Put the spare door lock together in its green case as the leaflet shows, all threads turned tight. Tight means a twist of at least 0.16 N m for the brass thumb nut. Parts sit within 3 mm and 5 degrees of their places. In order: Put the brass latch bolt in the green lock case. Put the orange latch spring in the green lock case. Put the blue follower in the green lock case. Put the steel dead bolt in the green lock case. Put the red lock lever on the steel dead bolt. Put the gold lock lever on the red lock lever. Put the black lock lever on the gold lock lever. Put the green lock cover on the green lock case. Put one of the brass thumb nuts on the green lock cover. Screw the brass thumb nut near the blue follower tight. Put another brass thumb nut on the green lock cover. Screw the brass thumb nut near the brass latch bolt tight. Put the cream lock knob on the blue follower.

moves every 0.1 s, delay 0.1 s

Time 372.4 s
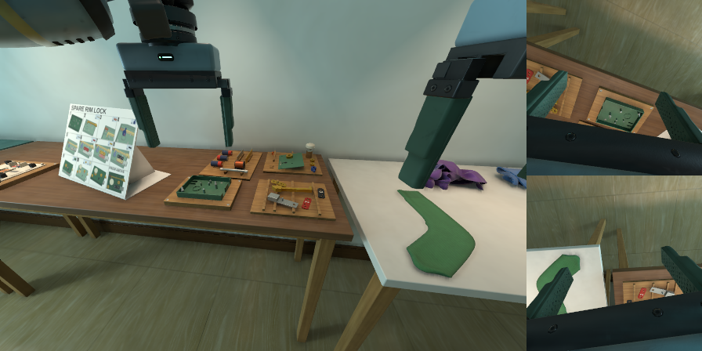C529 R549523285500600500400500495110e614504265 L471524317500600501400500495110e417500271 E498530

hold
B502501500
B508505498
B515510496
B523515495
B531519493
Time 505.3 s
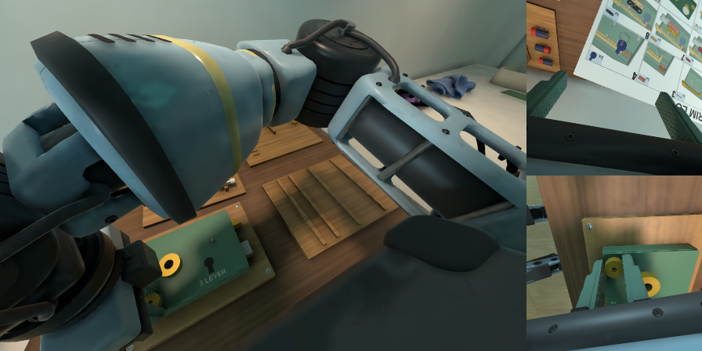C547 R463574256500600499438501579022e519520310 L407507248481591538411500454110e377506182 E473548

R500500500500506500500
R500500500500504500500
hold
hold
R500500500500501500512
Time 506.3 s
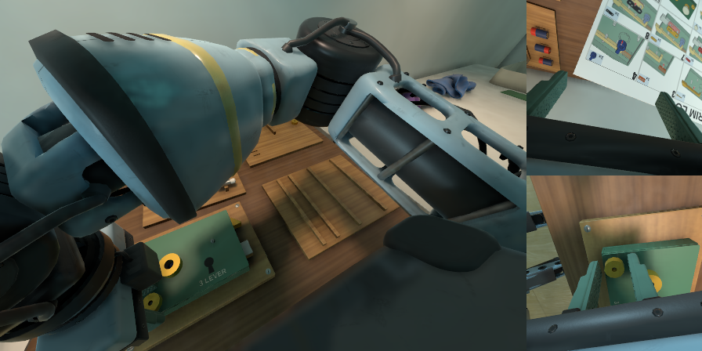C547 R463574256500600499444501583034e519520310 L407507248481591538411500454110e377506182 E473548

R502482503
R504474508500499500500
R509472519500496500500
R516476533500494500500
R522484543500493500500
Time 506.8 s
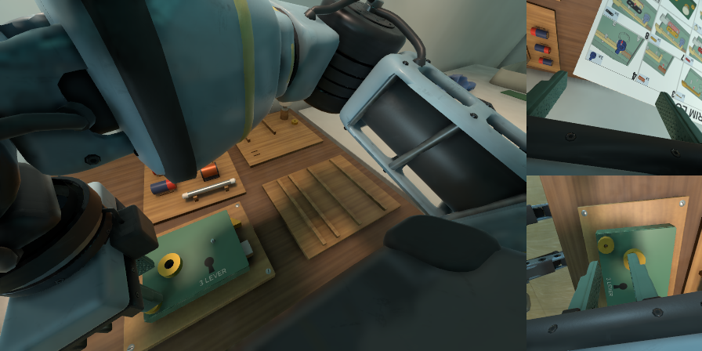C547 R466563262499600499441501581034e523516312 L407507248481591538411500454110e378506183 E473548

R524492547500492500500
R525497547500491499500
R525499547500491499500e539508514
R524500548501492500500e541507512
R524500549501492500500e538507509
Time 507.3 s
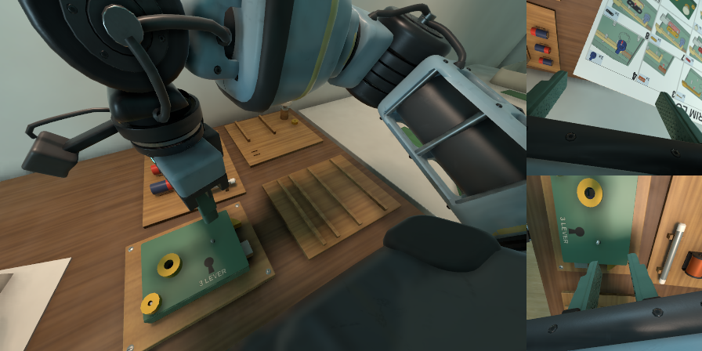C547 R479559287500600498430501571034e544519321 L407507248481591538411500454110e378506182 E473548

R524500548500491500500e539500505
R524500547500491499500e536497502
R524499547501492500500
R524499548501492500500
R525500548500491500500
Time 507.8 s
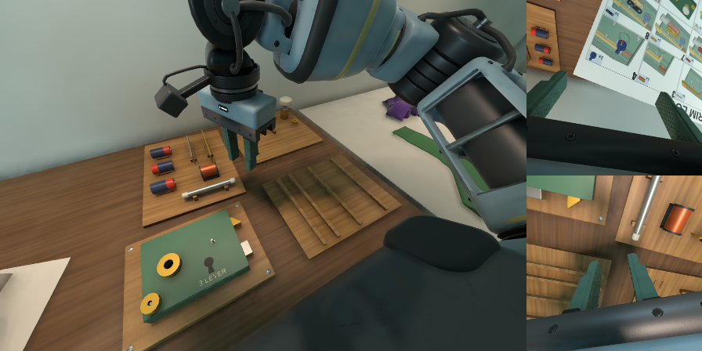C547 R491559313499600499419500559034e564520325 L407507248481591538411500454110e378506183 E473548

R524501548500491499500e525500498
R524500548501492499500e522493496
R524499548501492500500e518497497
R524500547500491500500
R524500547500491500500
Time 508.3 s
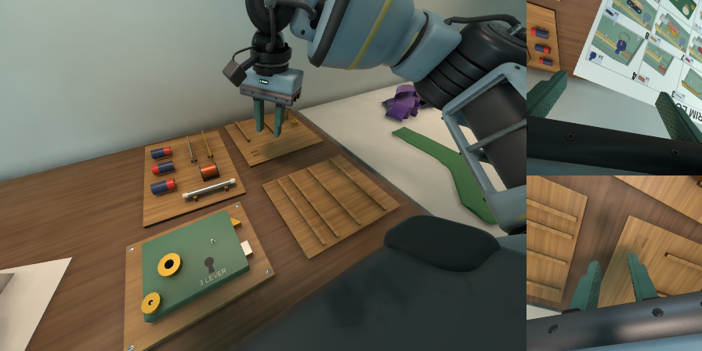C547 R504560339500600499411500546034e577522324 L407507248481591538411500454110e377506183 E473548

R524500548501491500500
R524500548501491500500
R524500547501492500500
R524501547501492500500
R523502547501491500500
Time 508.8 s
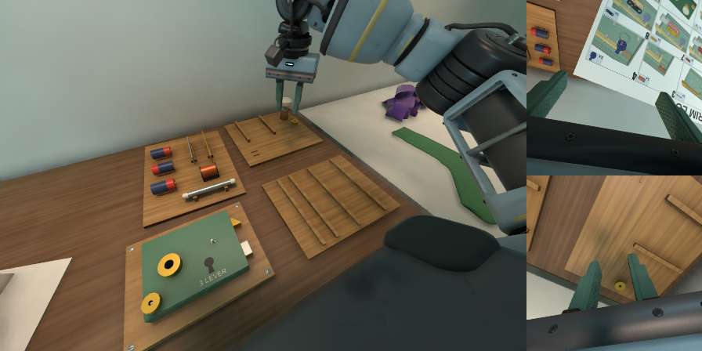C547 R516560365500600500405500531034e579525324 L407508248481591538411500454110e377506182 E473548

R521504545500491500500
R517508537500493500500
R512512525501496499500
R506510514501498499500
R502504506501499500500
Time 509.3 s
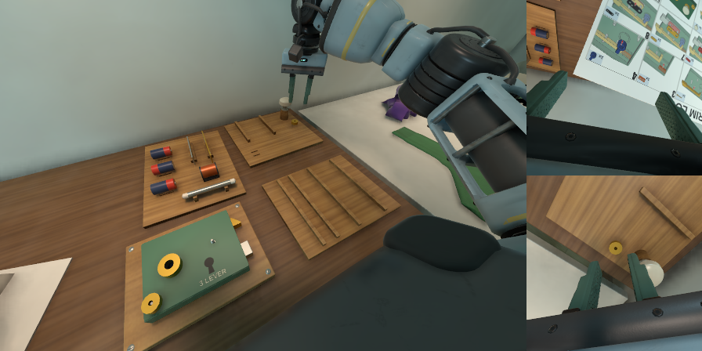C547 R526564384500600499402500520034e573526325 L407508248481591538411500454110e377506182 E473548

hold
hold
hold
hold
R499505500500499500500
R498511500500498500500
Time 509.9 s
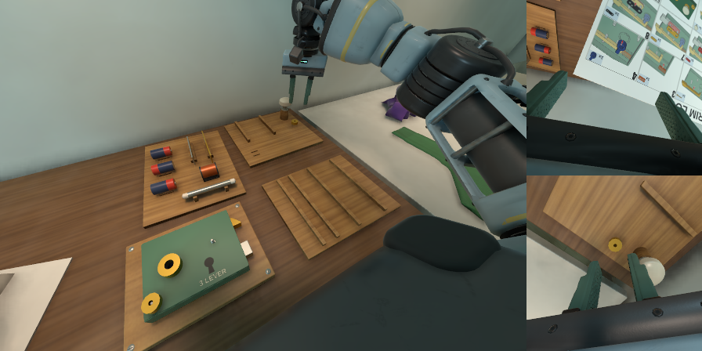C547 R526564385500600500402500519034e572526326 L407508248481591538411500454110e377506182 E473548

R498518501
R499522501500499500500
R500524500
R501524500
R501521500
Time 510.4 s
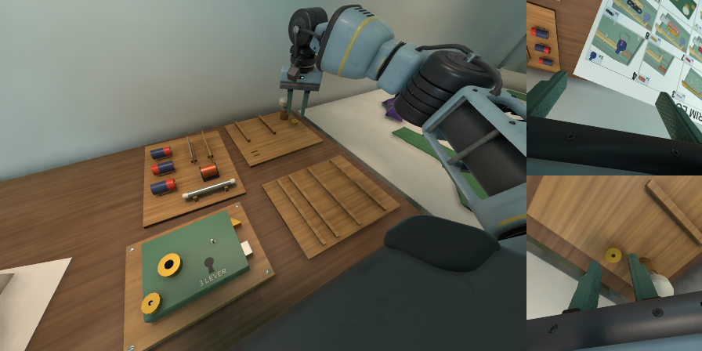C547 R525575385500600500401500517034e574531326 L407508248481591538411500454110e377506182 E473548

R500517500
R499512500
R500508500
R500504500
hold
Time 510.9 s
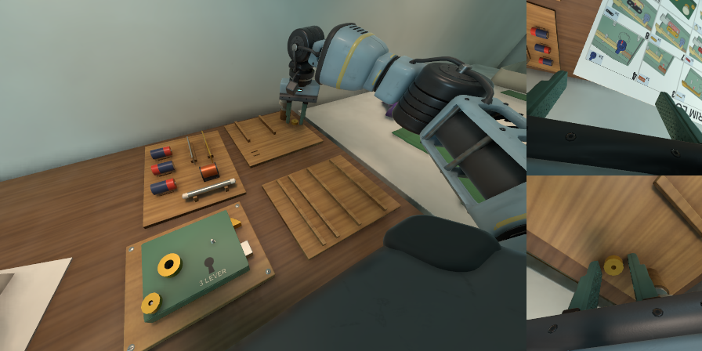C547 R525582385500600500401500517034e575535326 L407508248481591538411500454110e377506182 E473548

hold
hold
R500500500500500500466
hold
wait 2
R500496500e499493500
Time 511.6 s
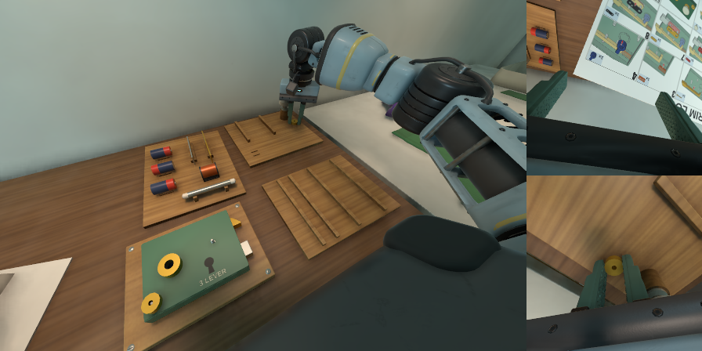C547 R525582385500600500401500517021e575535326 L407508248481591538411500454110e377506182 E473548

R500490500e498491500
R500479500
R500470500
R498462496500499500500
R496457490500498500500
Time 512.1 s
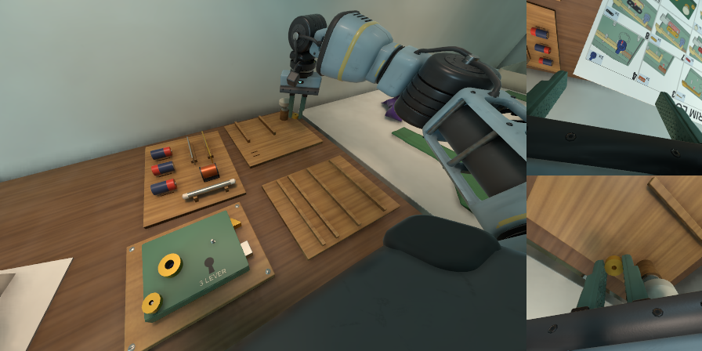C547 R525574385500600500401500517021e574531326 L407508248481591538411500454110e377506182 E473548

R491463479500495500500
R484477465500491500500
R480490455500489499500
R479497451499488499500
R478499451499488500500
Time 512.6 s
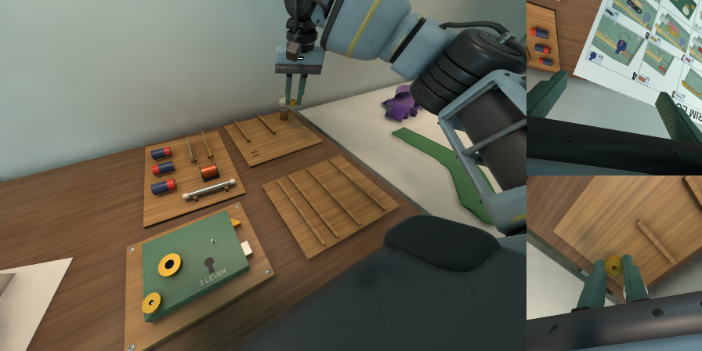C547 R519559371500600501400500505021e577524325 L407508248481591538411500454110e377506182 E473548

R477500451499488500500
R478501451499488500500e501497499
R478501450499488500500
R477500450499488501500
R477500450500487501500
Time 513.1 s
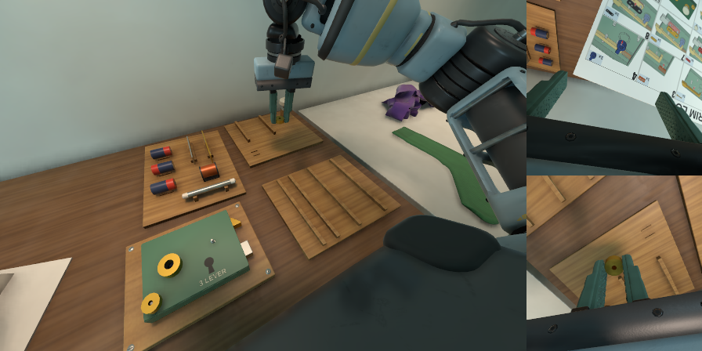C547 R508558345500600501401501483021e579523324 L407507248481591538411500454110e377506182 E473548

R477501451500487500500
R477501451499488500500e481493501
R477501451499488500500
R478500451500488500500
R478500451500488500500
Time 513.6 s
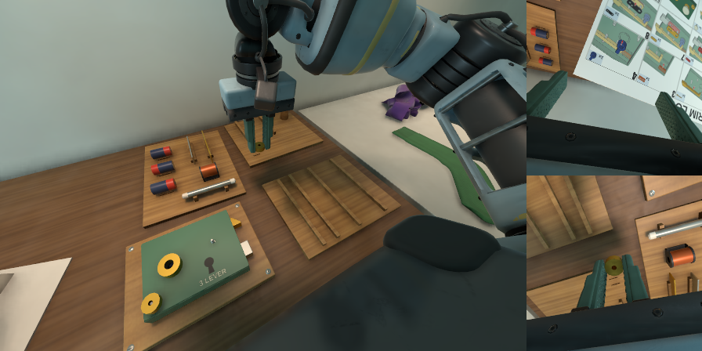C547 R496558318500600500408500461021e571521324 L407507248481591538411500454110e377506182 E473548

R477500451499488500500
R477502451499488500500
R478504452500488500500e464493495
R480510455500489500500e466495494
R482519459499490500500e469501495
